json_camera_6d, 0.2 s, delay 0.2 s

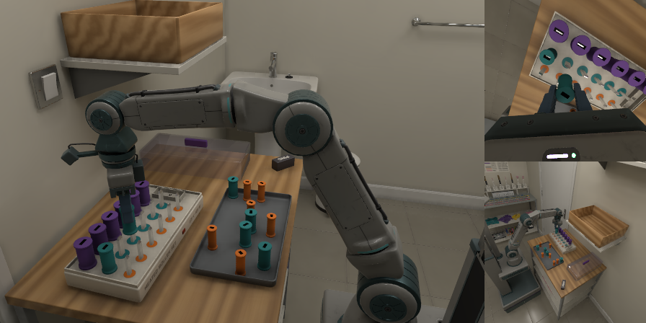R -245 108 798, 0 89 46, -31 -44 84, 31. Base. Camera 1450, 1 -89 -46
{"arm": {"position": [-0.245, 0.108, 0.798], "rotation": [-0.950, 0.141, -0.277, -0.311, -0.438, 0.843], "gripper": 0.031}, "base": [0.000, 0.000, 0.000]}

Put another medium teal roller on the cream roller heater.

{"arm": {"position": [-0.271, 0.115, 0.803], "rotation": [-0.898, 0.199, -0.392, -0.440, -0.415, 0.797], "gripper": 0.025}, "base": [0.000, 0.000, 0.000]}
